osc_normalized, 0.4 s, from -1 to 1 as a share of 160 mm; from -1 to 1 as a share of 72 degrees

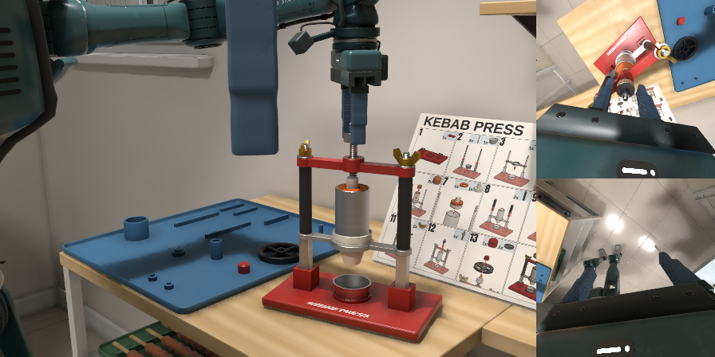R 378 -325 383, 0 0 -100, 0 -100 0, 110. L 526 216 277, 0 0 -100, -8 100 0, 40. Base. Camera 376 -652 425, 3 97 -24, 100 -3 -2

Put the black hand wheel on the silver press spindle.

[0.000, 0.000, 0.000, 0.000, 0.000, 0.000, -1.00, -0.004, -0.001, 0.219, 0.000, 0.000, 0.000, 0.28, 0.000, 0.000, 0.000]
